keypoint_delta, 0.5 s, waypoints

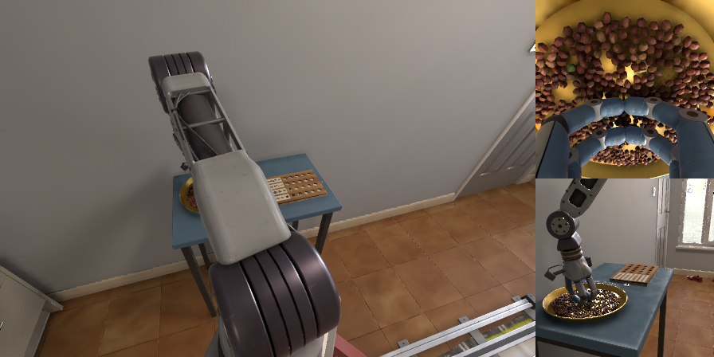R -240 693 705, 19 98 -4, 25 -1 97, 0, tips 18 -7 131, 18 7 131, -18 6 131, -18 -6 131. Head -69 42. Camera 706, 0 66 75, 100 0 0

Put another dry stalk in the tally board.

R500482500500500500500501500t500503498i500494497m500493497r500507497
